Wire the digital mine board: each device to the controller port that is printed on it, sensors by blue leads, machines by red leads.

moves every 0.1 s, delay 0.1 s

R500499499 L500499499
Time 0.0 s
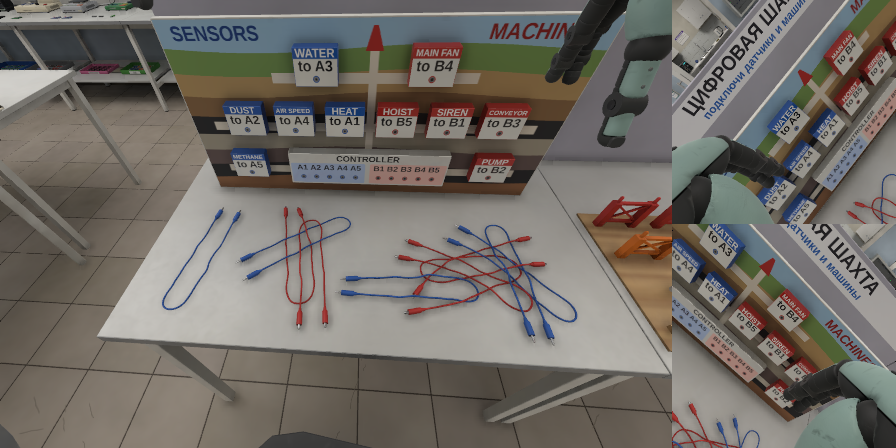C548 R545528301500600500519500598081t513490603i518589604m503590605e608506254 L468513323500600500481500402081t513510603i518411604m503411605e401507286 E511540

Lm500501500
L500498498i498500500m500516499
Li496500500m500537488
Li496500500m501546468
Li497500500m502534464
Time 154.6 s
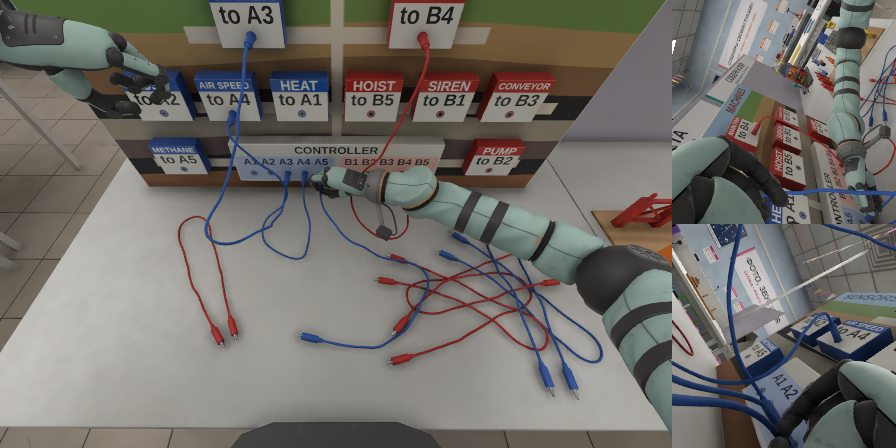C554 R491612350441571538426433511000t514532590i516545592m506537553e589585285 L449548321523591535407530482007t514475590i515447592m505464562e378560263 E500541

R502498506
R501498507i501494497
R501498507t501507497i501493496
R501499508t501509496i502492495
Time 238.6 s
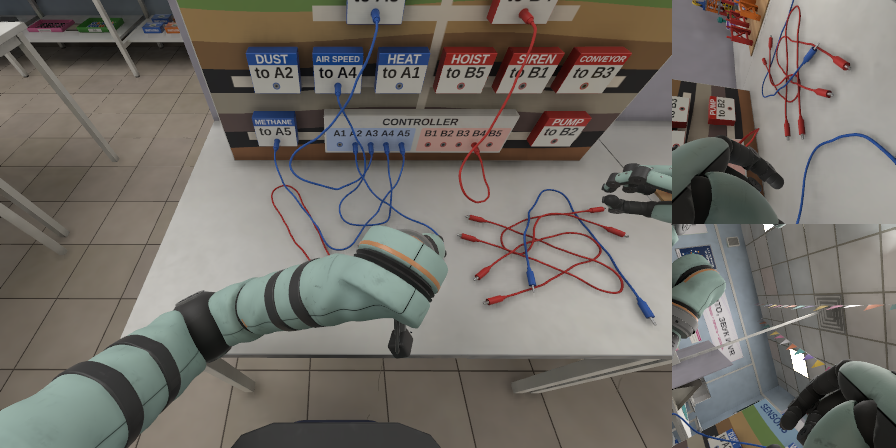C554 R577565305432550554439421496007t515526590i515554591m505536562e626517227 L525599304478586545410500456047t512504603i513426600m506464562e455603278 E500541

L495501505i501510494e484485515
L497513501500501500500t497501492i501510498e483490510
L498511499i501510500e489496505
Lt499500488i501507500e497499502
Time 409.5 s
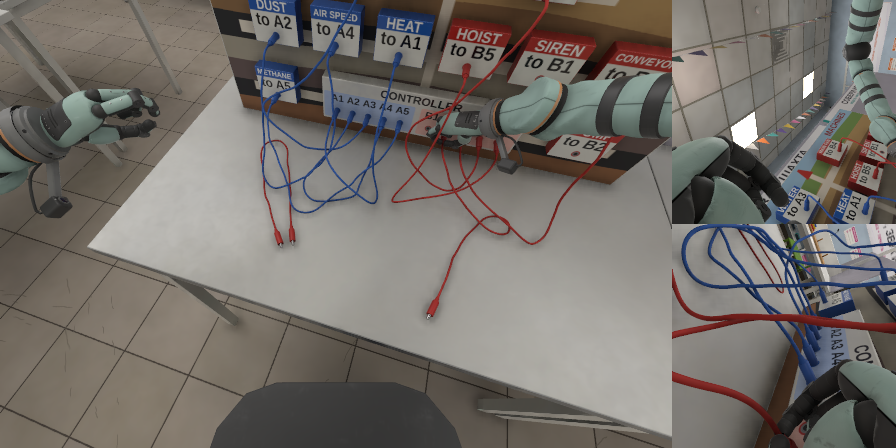C559 R557611364504592538409488539000t514533590i516546592m506538553e605534284 L442565326569544558440579511007t515474590i515447592m506464562e374582239 E500546

Rt501504498i501496497m500500502
Rt501498499i500502498m500500505
Rt501493500i499507499m500498507
Rt501493500i499507500m500499504
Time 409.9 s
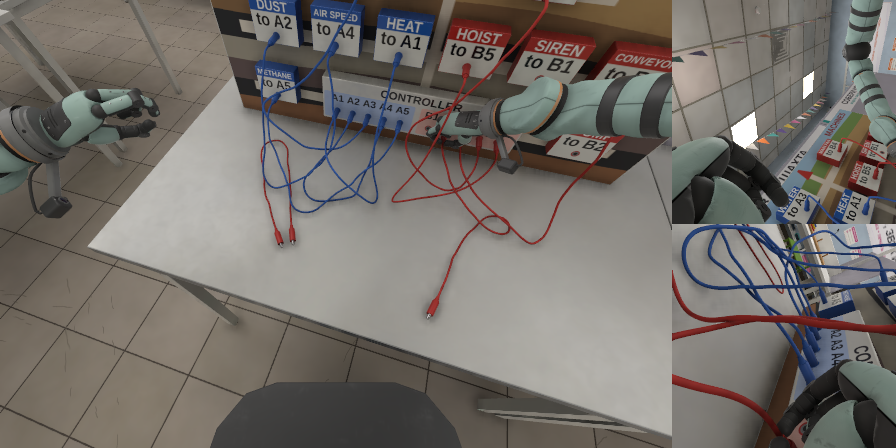C559 R557611364504592538409488539000t514531590i515548591m506537556e605534284 L442565326569544558440579511007t515474590i515447592m506464562e374582239 E500546

hold
Rt500496501m500501504
Rt500496501
R502497498
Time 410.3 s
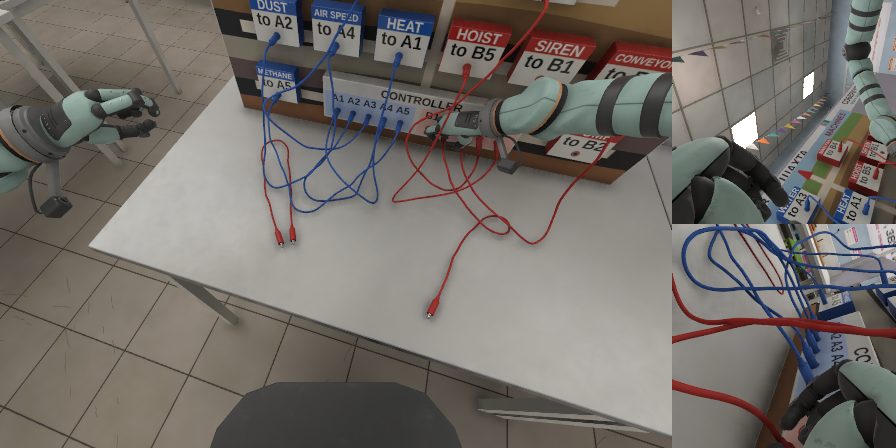C559 R557611364505592538409488539007t515526590i515554592m506537562e605533285 L442565327569544558440579511007t515474590i515447592m506464562e374582240 E500546

R508486491i500499500 L501498499
R515474481501498500500
R520471468501493500500t500499500
R524472458500488499500t500501500
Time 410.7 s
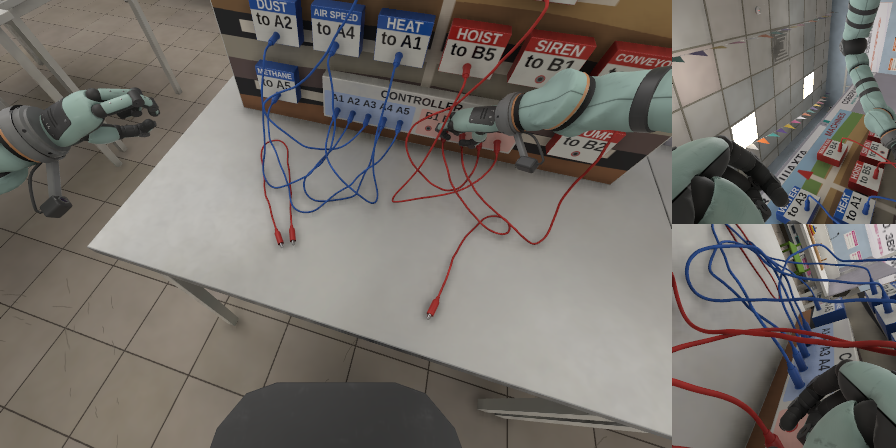C559 R562603356503592540407488535009t515524591i515553592m506537563e613527276 L442565326569544558440579511007t515474590i515447592m506464562e374582240 E500546

R520477453500480499500
R512482452500473499500
R506487456501470499500t500501500e514501477
R501491462501469499500
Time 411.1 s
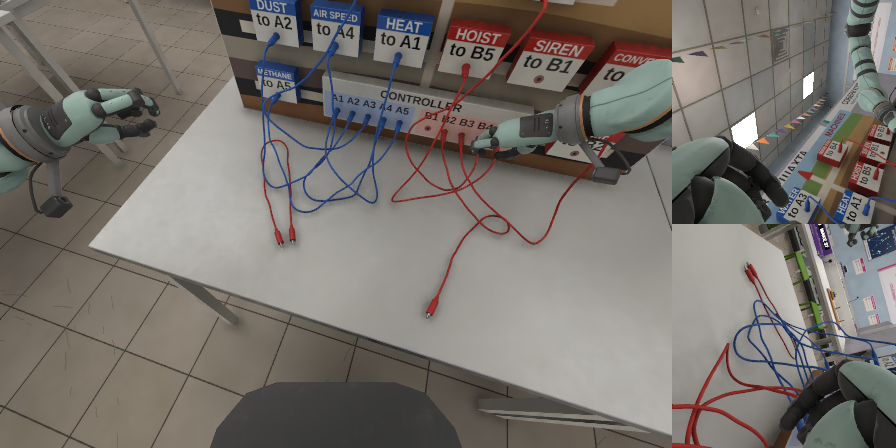C559 R568595338493591540401490505008t515525591i515553592m506537563e622527263 L442565327569544558440579511007t515474590i515447592m506464562e374582240 E500546

R497493466501469499500
R495494469501469499500
R494496471501469499500
R493498473501469499500
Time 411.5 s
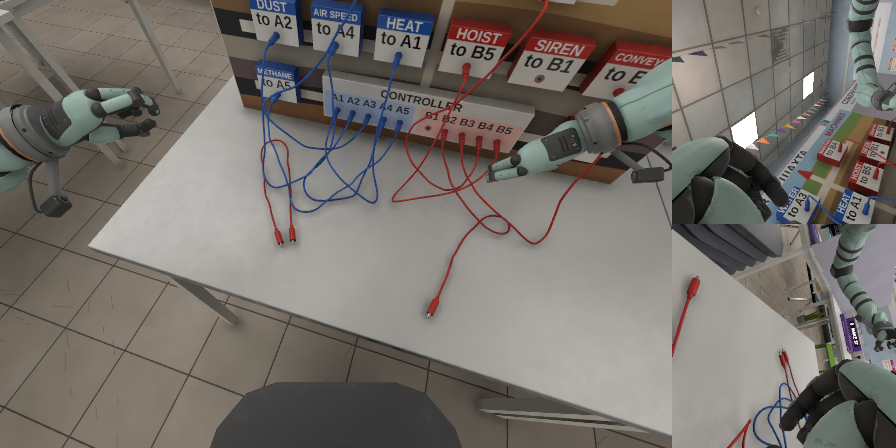C559 R566593324476591535409492460007t515525591i515553592m506537563e624526258 L442565327569544558440579511007t515474590i515447592m506464562e374582240 E500546

R492498475501469500500
R491499476501468500500
R490500477501468500500
R490500479501469500500e488498519
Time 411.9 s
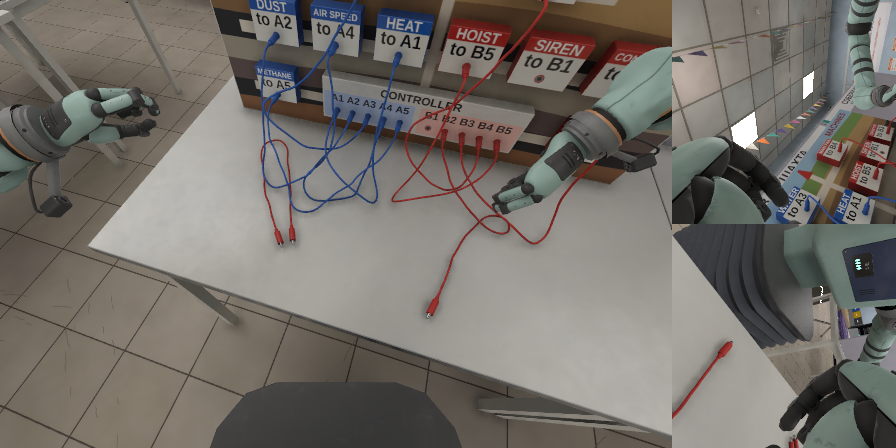C559 R561593311461590521442494419007t515525591i515553592m506537563e622527264 L442565327569544558440579511007t515474590i515447592m506464562e374582240 E500546

R490501480501470501500e486497520
R490502480501470501500
R489503481501469501500
R489504482501469501500
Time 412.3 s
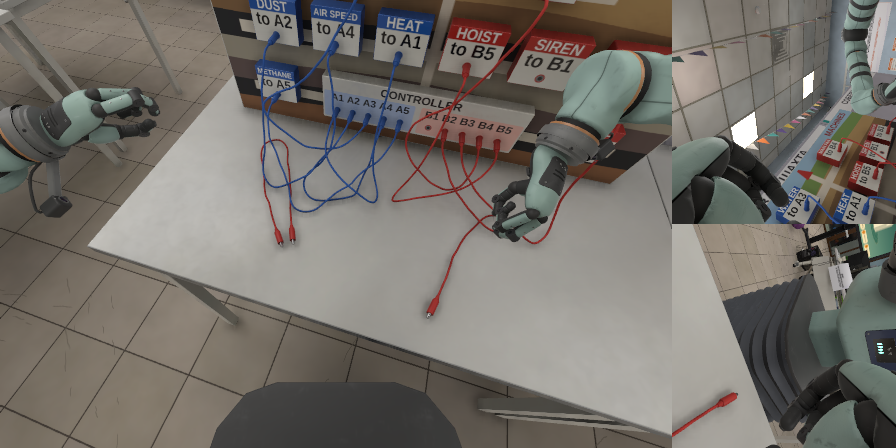C559 R557594302455589502486495401007t515525591i515553592m506537563e616526271 L442565327569544558440579511007t515474590i515447592m506464562e374582240 E500546

R489505483501470501500
R489506483501470501500
R488507484501470502500
R488508485501470502500e476497521
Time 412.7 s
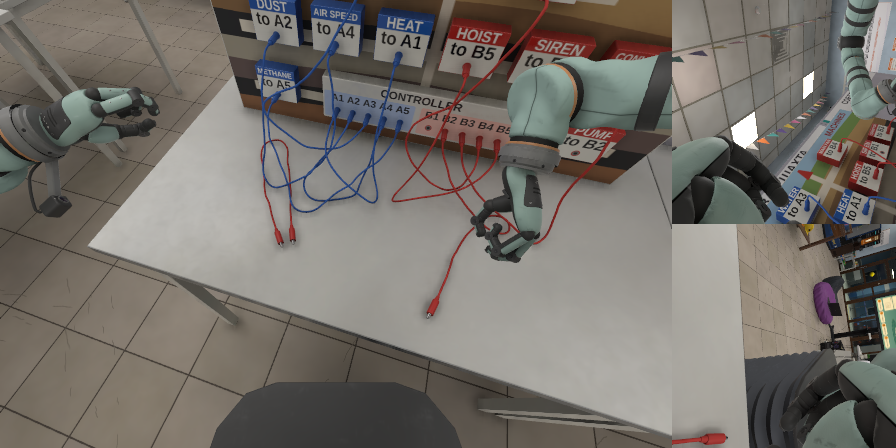C559 R552597295456588485527497404007t515525591i515553592m506537563e610526278 L442565327569544558440579511007t515474590i515447592m506464562e374582240 E500546

R487511485501470502500
R487514485500471502500
R488519486500472501500
R489523488500474501500
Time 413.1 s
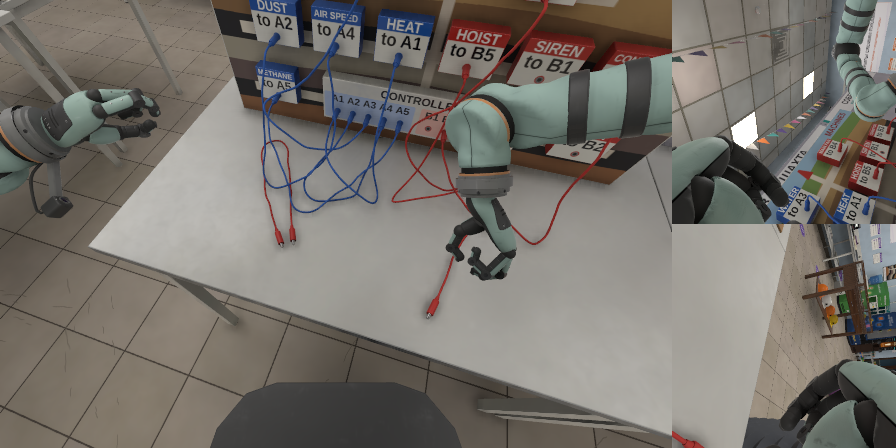C559 R547603288465587466567498426007t515525591i515553592m506537563e600526287 L442565327569544558440579511007t515474590i515447592m506464562e374582240 E500546

R492524491500481502500
R496523494501489501500
R499514497501495500500
hold
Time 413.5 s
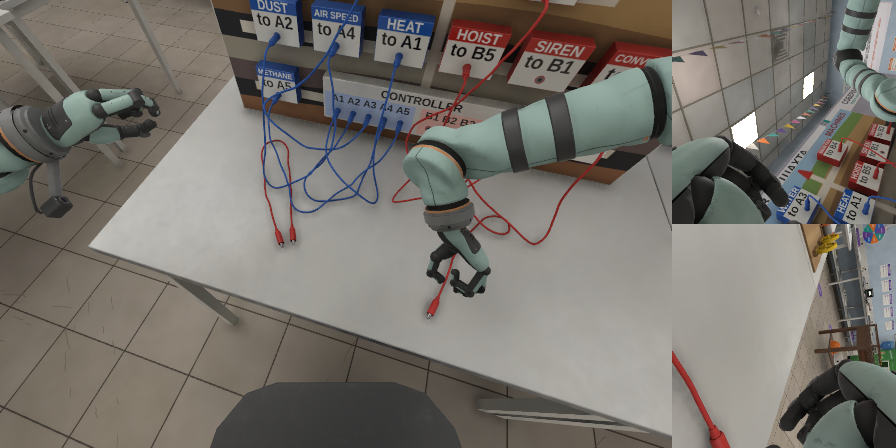C559 R544614285473587458584499446007t515525591i515553592m506537563e589532294 L442565327569544558440579511007t515474590i515447592m506464562e374582240 E500546

hold
R501498499
hold
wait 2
R502499499
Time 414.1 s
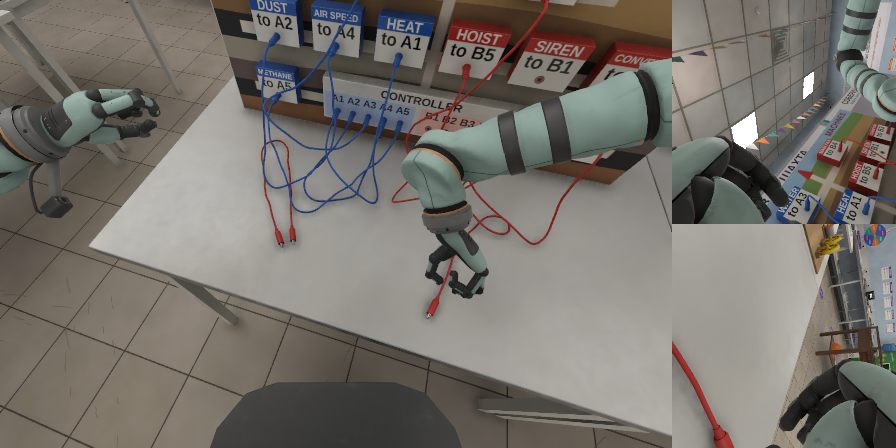C559 R544614285473587458584500446007t515525591i515553592m506537563e589532294 L442565327569544558440579511007t515474590i515447592m506464562e374582240 E500546

hold
hold
hold
R500512499
R500525499
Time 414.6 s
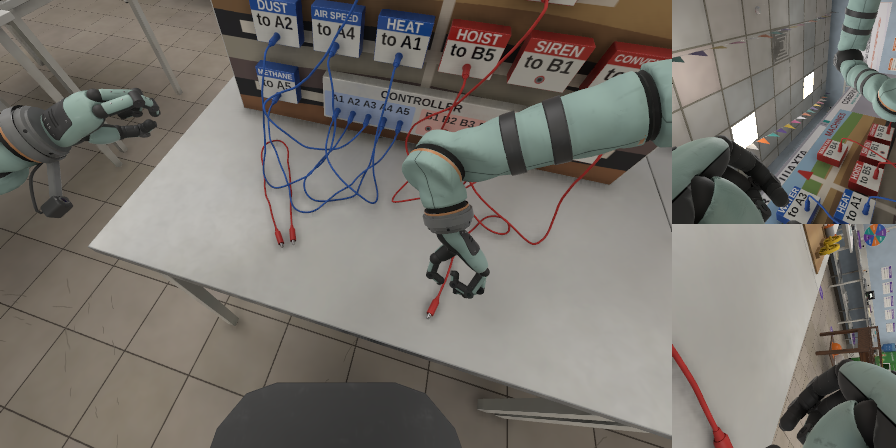C559 R544615285473587458584500446007t515525591i515553592m506537563e589534295 L442565327569544558440579511007t515474590i515447592m506464562e374582240 E500546

R501526499
R501520499
R501515499
R501512498
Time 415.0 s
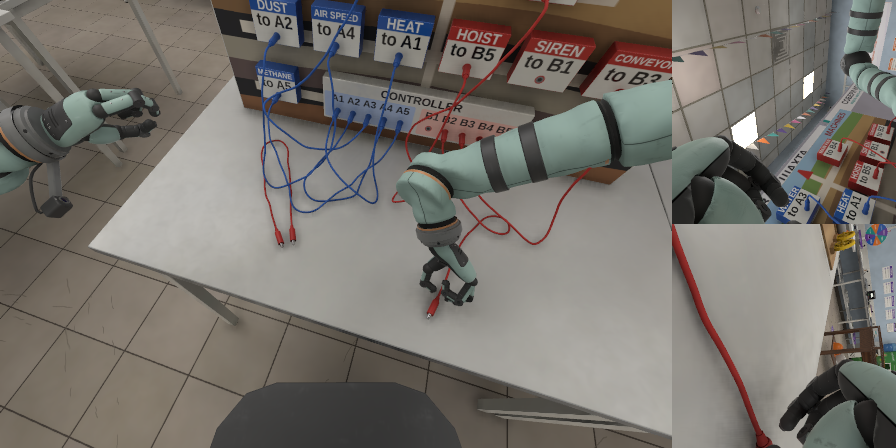C559 R544625285473587458584499446007t515525591i515553592m506537563e587540296 L442565327569544558440579511007t515474590i515447592m506464562e374582240 E500546

R501506499
R501501499
Rt500502500i500497500
Rt500504500i500495500
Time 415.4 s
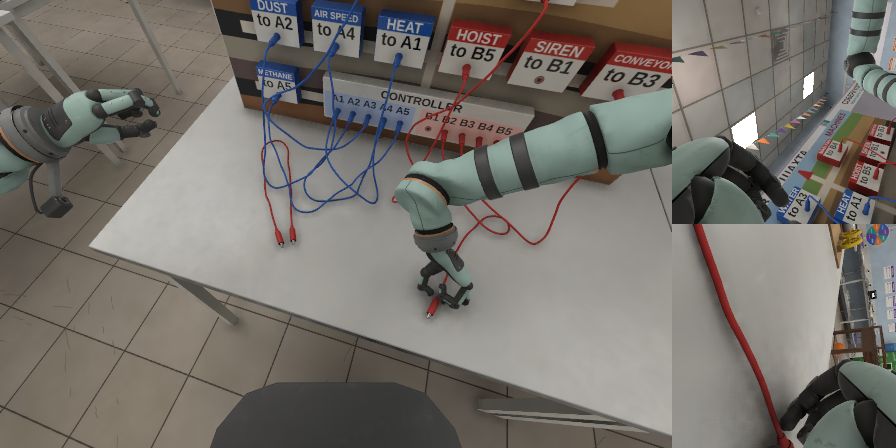C559 R544629285473587458584500446007t514525590i515553591m506537563e587542297 L442565327569544558440579511007t515474590i515447592m506464562e374582240 E500546

hold
Ri500496500
R500500499t500502500i500496500
Rt500502500i500496501
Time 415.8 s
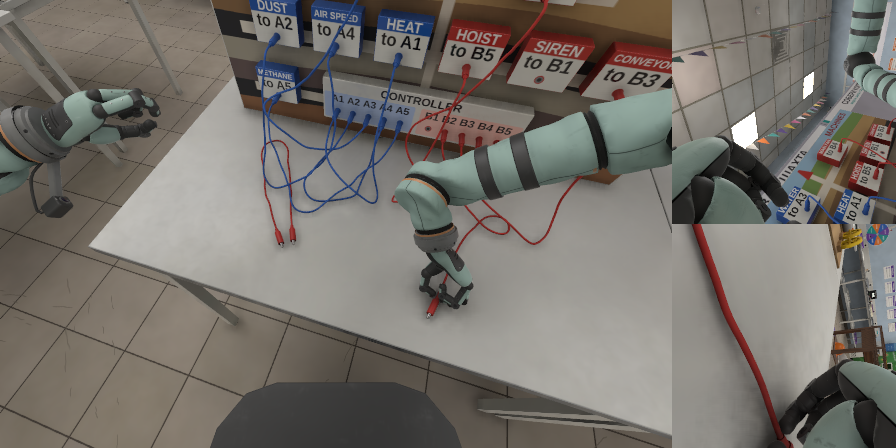C559 R544629285473587458584500446002t514529590i515549591m506537563e587542297 L442565327569544558440579511007t515474590i515447592m506464562e374582240 E500546

Rt500503500i500496501
Rt500503501i500496501
Rt501501499i500498499
Rt501506497i501494497m500500498
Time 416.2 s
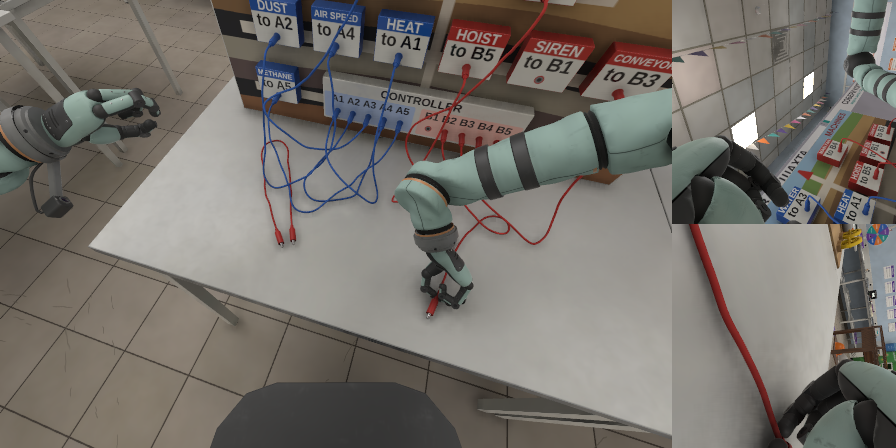C559 R544628285473587458584500446000t514531591i516546592m506537563e587542297 L442565327569544558440579511007t515474590i515447592m506464562e374582240 E500546

Rt502511494i502490494m500500497
Rt502512494i502489494
R500499499m500500497
R501491500
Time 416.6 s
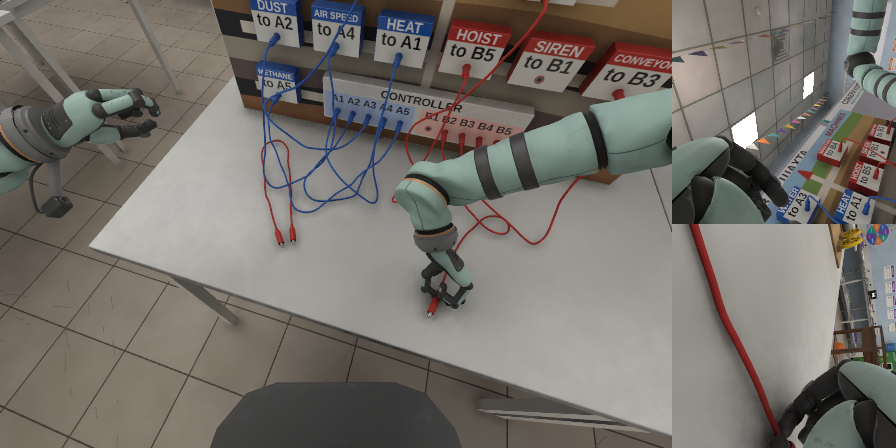C559 R544628285473587458584500446000t515532590i516545591m506537560e587542297 L442565327569544558440579511007t515474590i515447592m506464562e374582240 E500546

R501481500m500500497
R501470499t501507496i501492496
R500463498t500505498i500495498m500500497
R500464498
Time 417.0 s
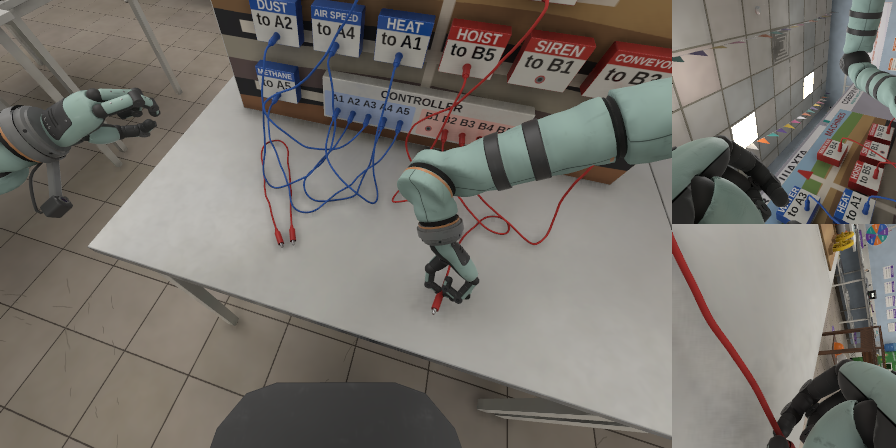C559 R544621285473587458584500446000t515532590i517545591m506537557e588537295 L442565327569544558440579511007t515474590i515447592m506464562e374582240 E500546

R501470499t501507496i501493496m500500498
R501483499499499500500t502509495i502492495m500500498
Rt502510495i502491495
Rt500506497i499494497m500501498
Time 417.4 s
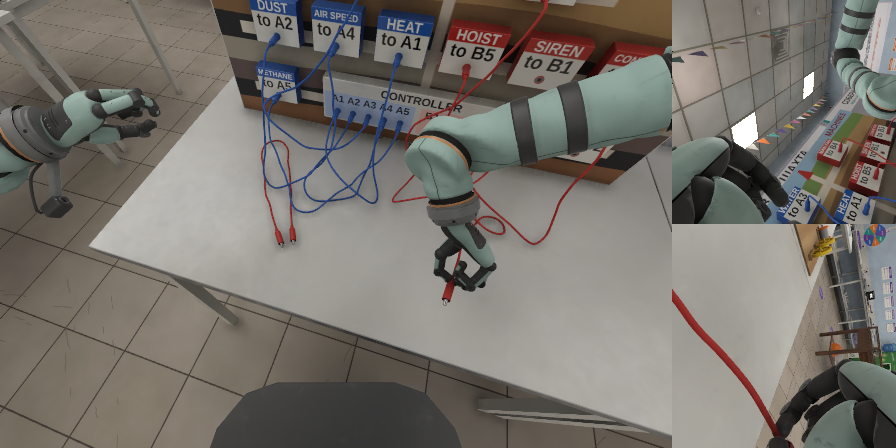C559 R544609285473587458584500446000t515532590i518545591m506537554e590529293 L442565327569544558440579511007t515474590i515447592m506464562e374582240 E500546

R501499499i500495497
hold
hold
hold
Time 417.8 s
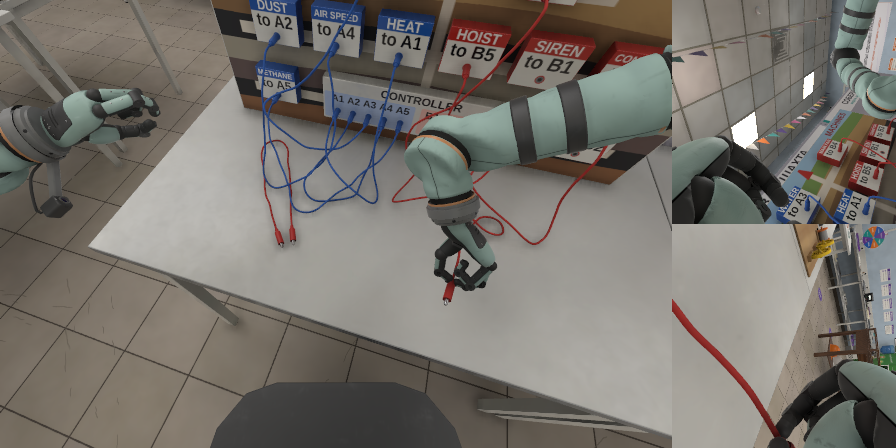C559 R544609285474587458584500446000t514532590i516545592m506538552e590529293 L442565327569544558440579511007t515474590i515447592m506464562e374582240 E500546

R505480500500505499500 L506497498500500501500
R511462500500512498500e517476484 L511494498499499502500
R519461499499520497500t501506497i500494497 L517491497498498504500
R526467500497527495500t502507496i501493496 L523490496497497506500
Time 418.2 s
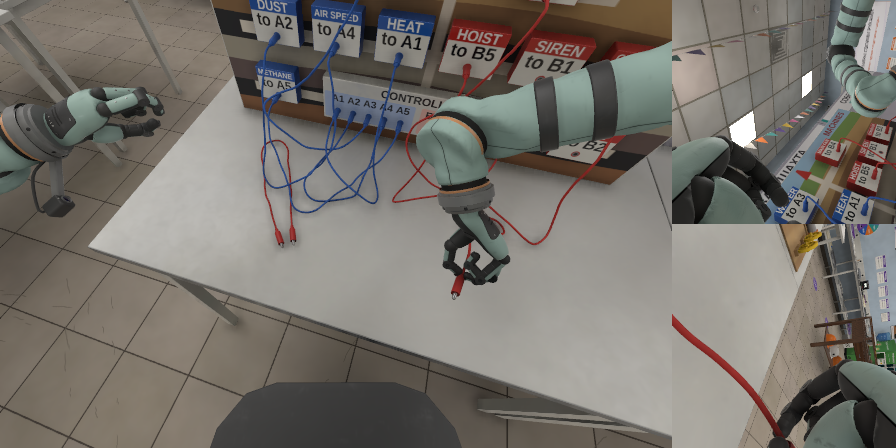C559 R546601285471587460579498439000t514532590i517545592m506538552e595523289 L444565327568545558439578510007t515474590i515447592m506464562e374581240 E500546

R529476502496530495500t501508495i501492495 L525490496496497507500
R529482503496530495500t502510495i502491495 L525489496495497507500
R528486503496530495500t501511494i499490494 L525489497495497506500
R528489502495530496500t502512494i500489493 L525489496495496506500
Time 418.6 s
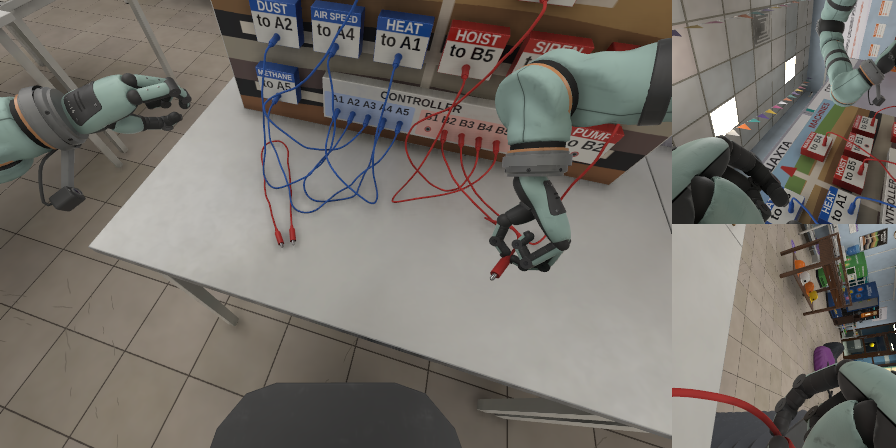C559 R559589287461588473540489409000t514532590i516545592m506538552e612520273 L455561326559557558430572501007t515474590i515447592m506464562e370564246 E500546

R528492503495530497500 L525488496495496506500
R527493503495529497500 L525488496495497505500
R524495504495526498500 L522490496495497504500e507458515
R522497504495524499500t502510495i501490494e511503481 L519491497495496504500e510458514
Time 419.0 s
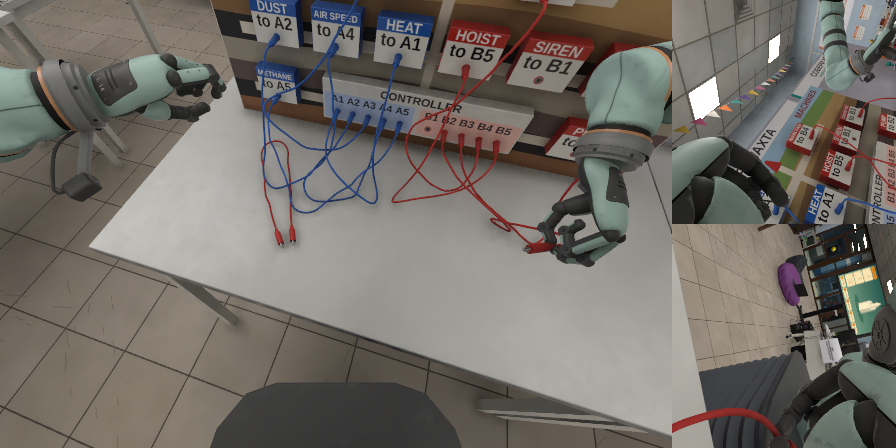C559 R569586289456588484500482402000t514532590i516544592m506538552e620522263 L465557325552565556425566493007t515474590i515447592m506464562e370547251 E500546

R520498504495522499500t502512494i502489493 L518492495495498504500e511468514
R518497504496520500500e504502493 L519492494495499504500e508501518
R517498504496520500500t502511494e508504485 L523494495495499505500e510548533
R519499505496522500500e509506482 L517491500495496503500e516571537
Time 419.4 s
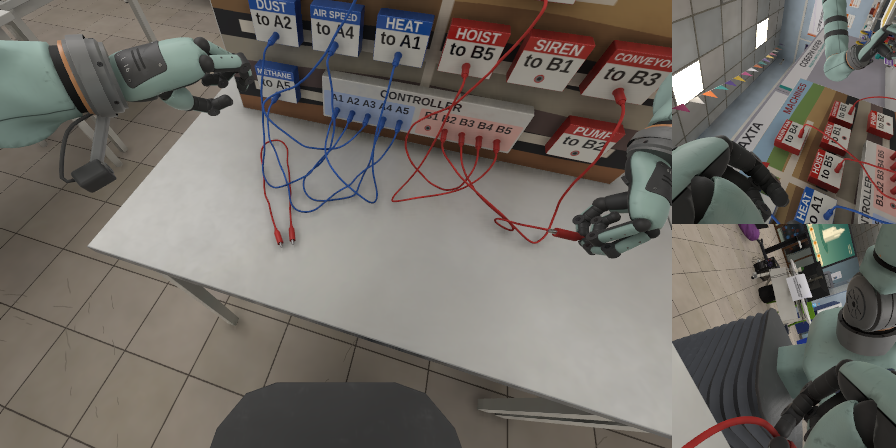C559 R579585292452588494463474411000t514532590i516545592m506538552e626524252 L475554323544573552421559486007t515474590i515447592m506464562e375543262 E500546

R523501507496525501500t502509495i502492495 L514489502494493502500e524558536
R525500508495529501500t502507497i501493497 L519488499493493503500e532536538
R527501509495530502500t502506497i501494497 L524488496493494504500e538525539
R527503510495530503500 L525489496493495504500e541516536
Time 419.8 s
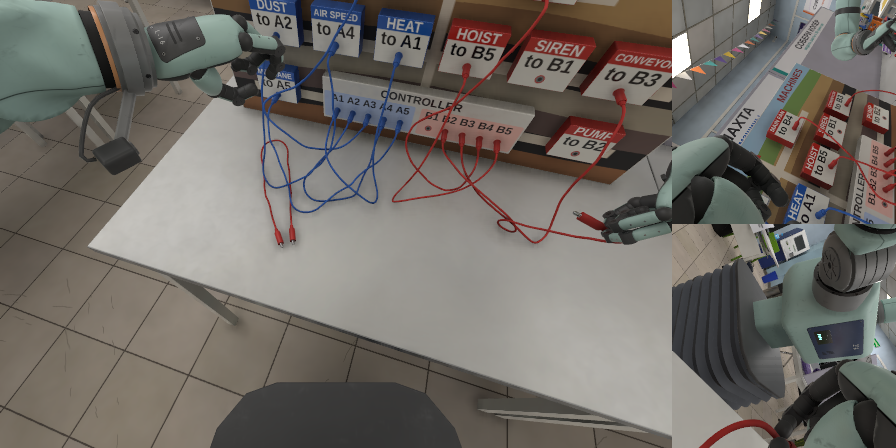C559 R589585295452587506435468431000t514532591i516545592m506538552e629526244 L482551323538579549420554474007t515475590i515447592m506464562e384559273 E500546

R526505512496530504500 L524490497492495503500e542509532
R525506514496530504500t502507496i502493496 L523490497492495503500e542504529
R524507517497530505500t502509496i502492495 L523489497492494503500e541499526
R524509520498530505500t502510495i501491494 L523489497492494502500e541496522
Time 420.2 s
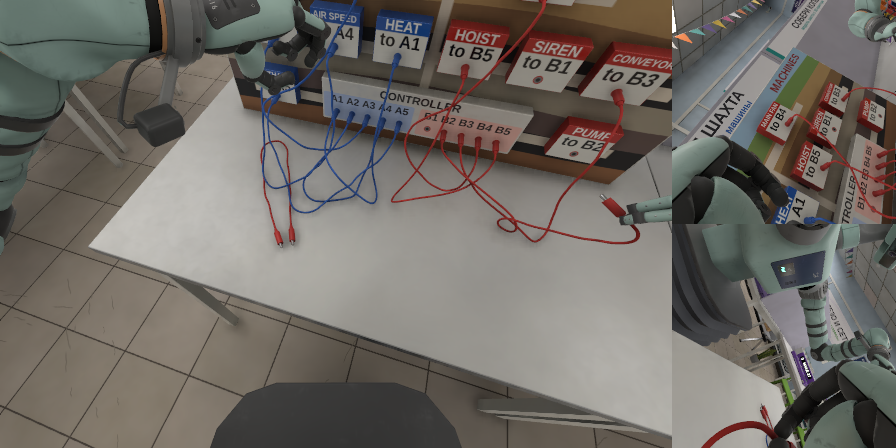C559 R600588302453585521413460470000t514532591i516545592m506538552e631528238 L492547322530586541420547462007t515475590i515447592m506464562e402564289 E500546

R524512524498531505500t502511494i499490493 L523490497492494502500e539495518
R522514530499530505500t502512493 L522491497492495502500e537493515
R518519538500528505500i500489492e499511520 L519491497493495501500e532493511
R512523545500523504500 L516492498494495500500e527494508
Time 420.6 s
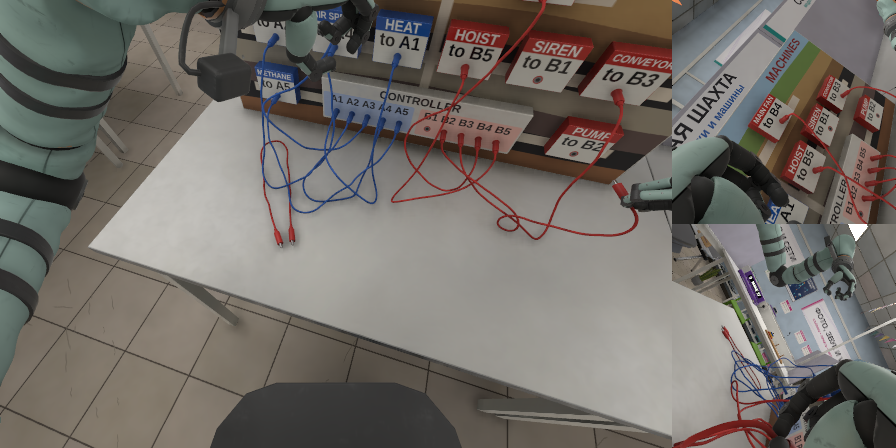C559 R612594314460583539413452513000t514532591i517544592m506538552e631529239 L503543321524592532423538449007t515475590i515447592m506464562e420561297 E500546

R504525548501516503500 L513493499495496500500e523495506
R497522545501510501500 L510494498496497500500e519496504
R493517535 L509494498497497500500e516497503
R492510522 L507495497498498500500e513498502
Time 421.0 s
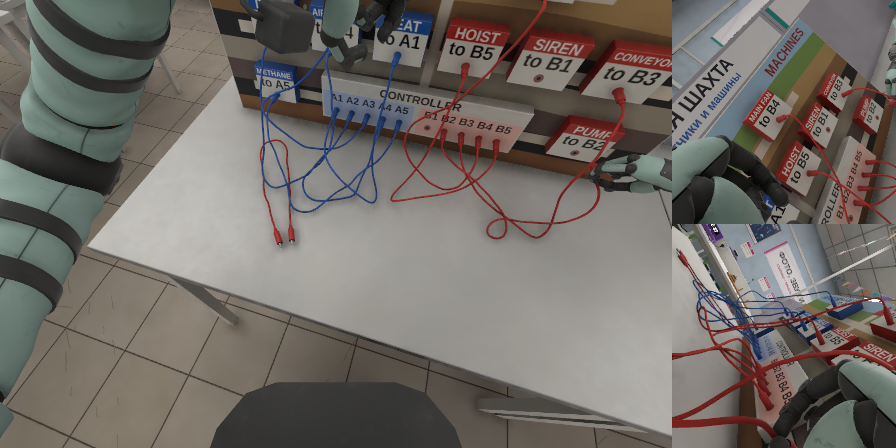C559 R616605334467581548422447535000t514532591i517544592m506538552e628537254 L509540320522594525426533441007t515475590i515447592m506464562e430558300 E500546

R494504509
R496499502t502509495i501491494
Rt502506497i500494496
R498497499501500500500i501494497
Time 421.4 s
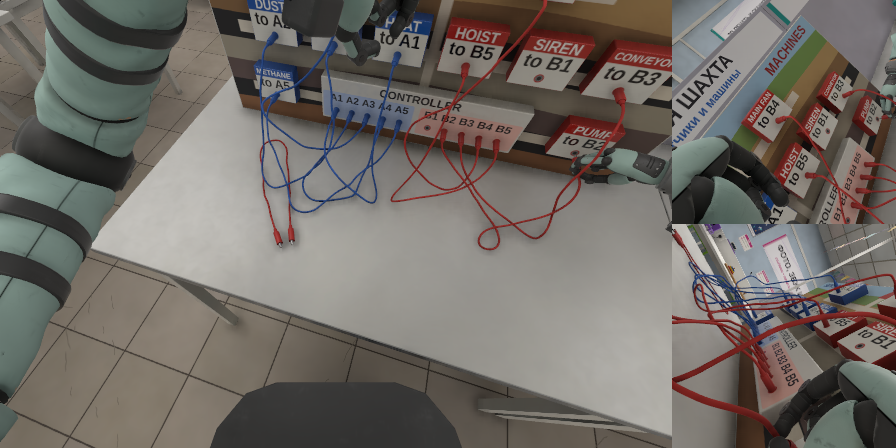C559 R614608341467581549423448535000t513532591i516544592m506538552e626540260 L512540320521595524427531440007t515475590i515447592m506464562e433557300 E500546

Rt502506497
hold
hold
hold
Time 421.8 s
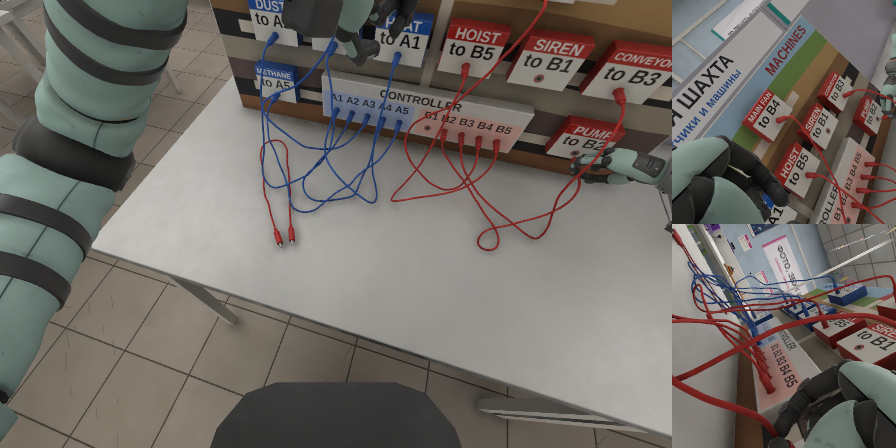C559 R614608341467581549423447535000t514532591i517544592m506538552e626540259 L512540320521595524427532440007t515475590i515447592m506464562e433557300 E500546

R497498498 L497498498
hold
R498497499
hold
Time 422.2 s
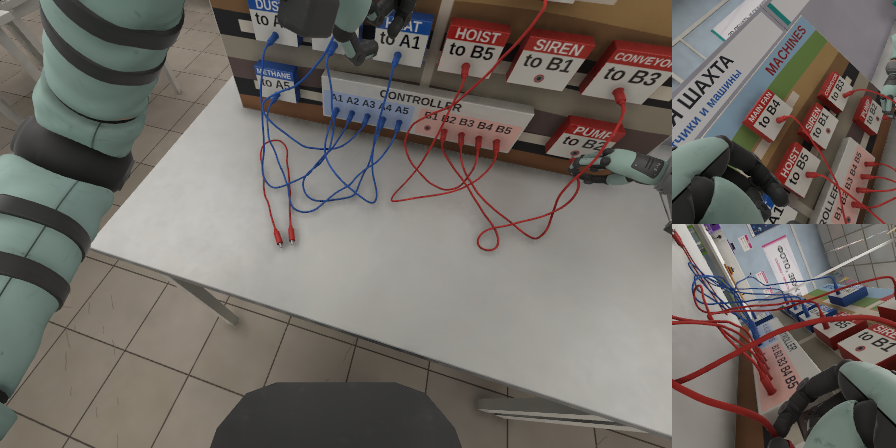C559 R614608340467581549423447535000t514532591i518544592m506538552e626540259 L511539319521595524427532440007t515475590i515447592m506464562e433557300 E500546

hold
R503499501
R507500502
hold
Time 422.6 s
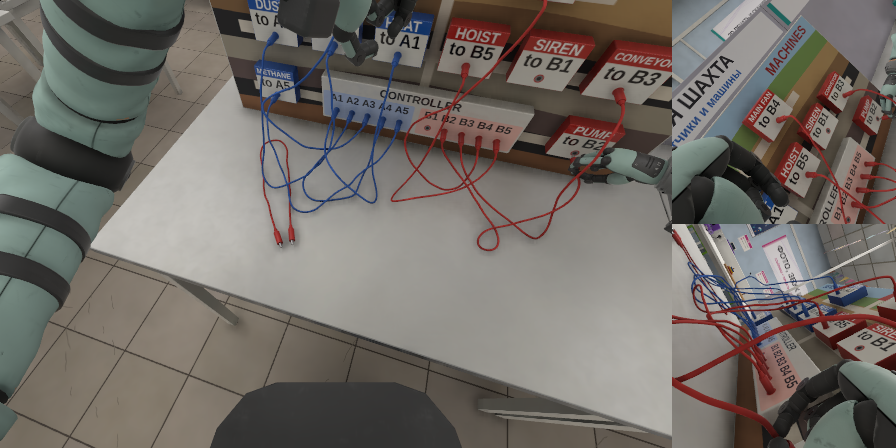C559 R615608341467581549423447535000t514532591i518544592m506538552e626541260 L511539320521595524427532440007t515475590i515447592m506464562e433557300 E500546

hold
hold
R499497501
R500497503
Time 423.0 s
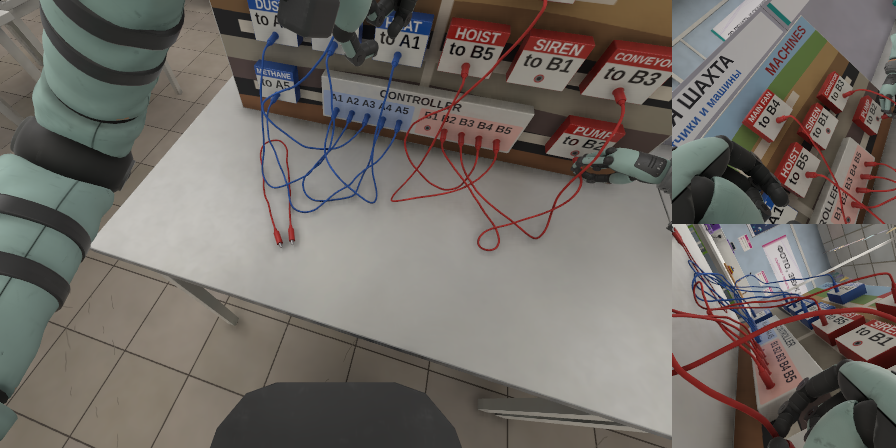C559 R616608342467581549423447535000t514532591i518544592m506538552e626541261 L511539319521595524427532440007t515475590i515447592m506464562e433557300 E500546

R500498503
R500498504
R500497507
R499496509
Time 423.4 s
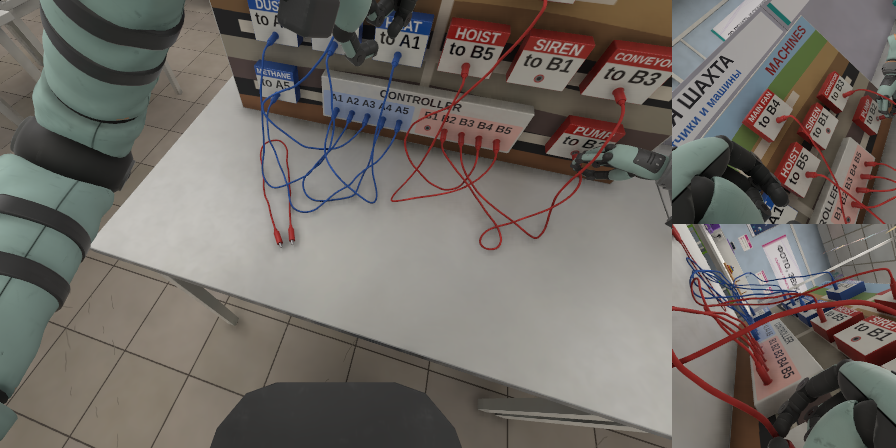C559 R616608344467581549423447535000t514532591i518544592m506538552e625543263 L511539320521595524427532440007t515475590i515447592m506464562e433557300 E500546

R500496510t501507497i499493496
R501497509t501509496i500492495
R501499507t501510495i502491494 L499499501499500500500
Rt501511494i502490493
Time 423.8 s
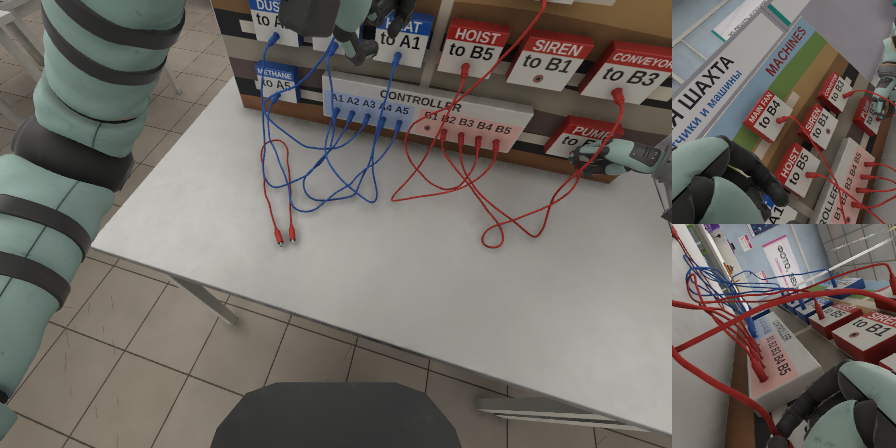C558 R616608347467581549422447535000t515531590i516545592m506538552e624544266 L511539320521595524427532440007t515475590i515447592m506464562e433558301 E500546

Rt501512494i503489493
R502498505t501513494
hold
hold
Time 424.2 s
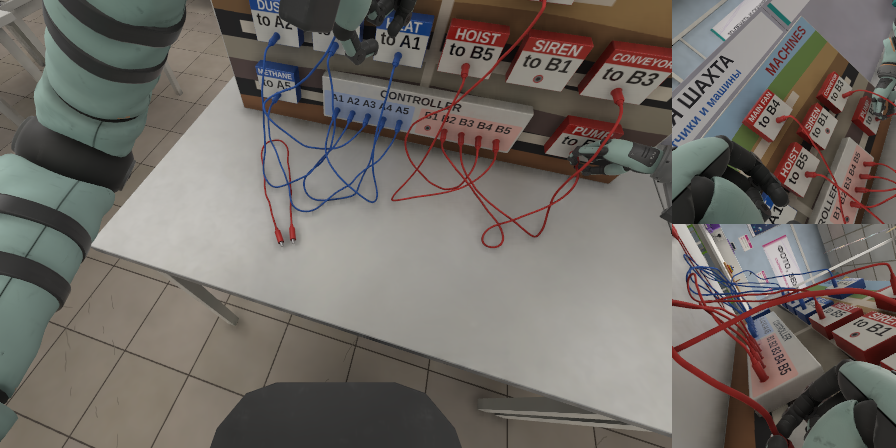C558 R616608347467581549422447535000t516531590i516544592m506538552e624545266 L511539320521595523427531439007t515475590i515447592m506464562e433558301 E500546

R503498507
R503499508
R503499509500501500500
R503499508
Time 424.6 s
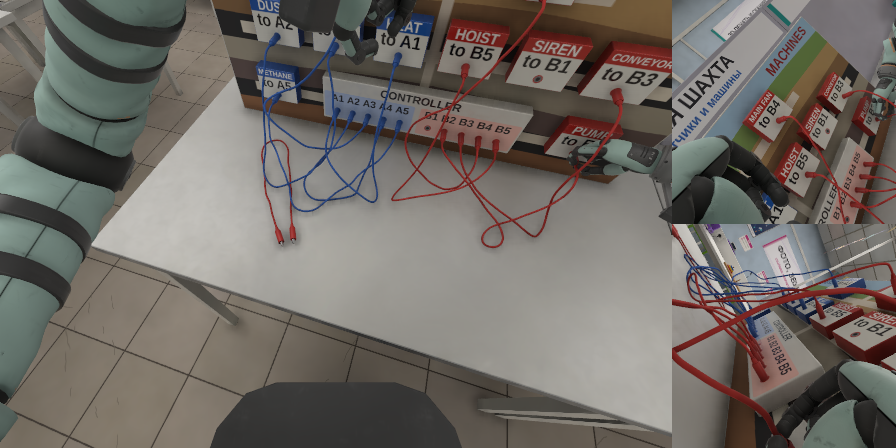C558 R616608348467581549422447535000t516531590i516544592m506538552e624545267 L511539320521595523427531439007t515475590i515447592m506464562e434558302 E500546

R502498503
R500497498
R500497497
hold
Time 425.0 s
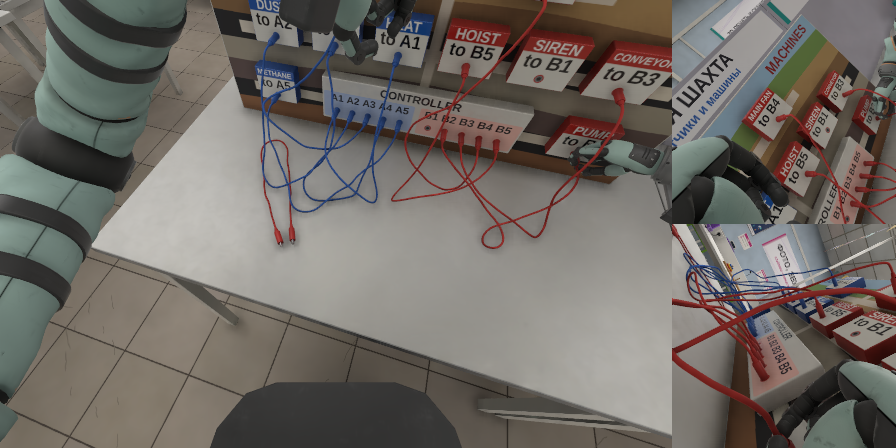C559 R616608346467581549423447535000t515532590i516545592m506538552e624544265 L511540320521595523427531439007t515475590i515447592m506464562e433558300 E500546

hold
hold
hold
Rt501508495i502493494m500499502
Rt500500499i500502498m500499505
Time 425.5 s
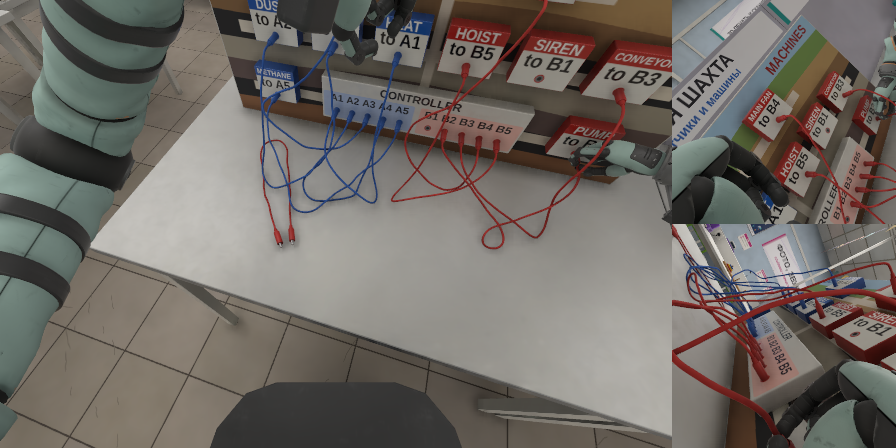C559 R616608346467581549423447535000t515532590i516545592m506538552e624543264 L511539320521595523427531439007t515475590i515447592m506464562e433557300 E500546

Rt500494500i499508499m499499508
Rt499493500i498508500m499501506
Rt499494500i498506500m500500505
Rt500497500i499502500
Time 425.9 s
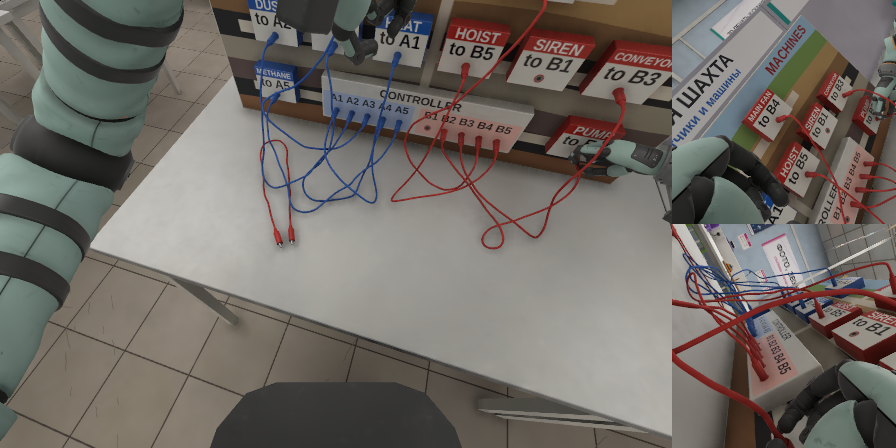C559 R616608346467581549423447535004t515528590i515551591m505537560e624543264 L511539320521595523427531439007t515475590i515447592m506464562e433557300 E500546

L499499499
R500496497
R506489485500499500500
R512481471500498499500
